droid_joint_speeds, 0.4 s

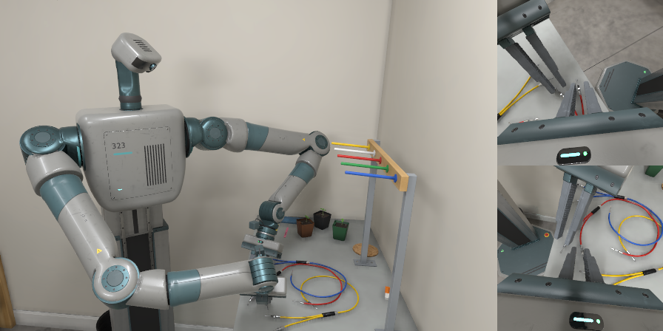R joints 51 -11 -79 69 -95 79 -74, 369 289 838, -53 35 -77, 55 83 0, 20. L joints 14 82 -70 139 -154 31 18, 311 274 837, 30 -48 -82, -85 -53 0, 20. Torso joints 789. Camera 1165 -197 1554, -84 45 -29, 48 88 0

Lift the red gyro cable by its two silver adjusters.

[-0.03, -0.03, -0.02, -0.03, -0.02, -0.03, 0.02, 0.85, -0.01, -0.05, 0.01, -0.02, -0.02, 0.04, 0.04, 0.84, 0.000]
